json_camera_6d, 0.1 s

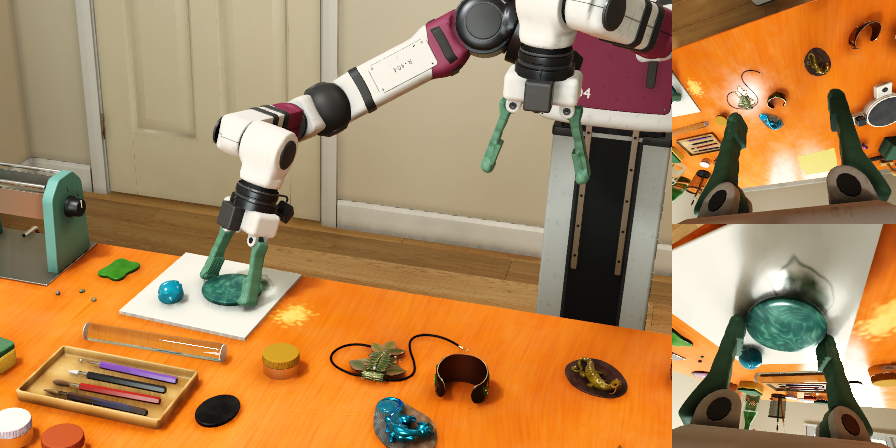R -156 88 1586, -30 94 18, 62 34 -71, 87. L 246 -71 1331, -1 90 43, 95 14 -28, 100. Camera 780, 1 -90 -43
{"right": {"position": [-0.156, 0.088, 1.586], "rotation": [0.723, 0.096, 0.684, 0.623, 0.337, -0.706], "gripper": 0.087}, "left": {"position": [0.246, -0.071, 1.331], "rotation": [0.309, -0.403, 0.861, 0.951, 0.138, -0.276], "gripper": 0.100}}

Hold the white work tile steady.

{"right": {"position": [-0.157, 0.089, 1.586], "rotation": [0.723, 0.094, 0.684, 0.624, 0.336, -0.706], "gripper": 0.100}, "left": {"position": [0.245, -0.070, 1.330], "rotation": [0.309, -0.404, 0.861, 0.951, 0.138, -0.276], "gripper": 0.100}}
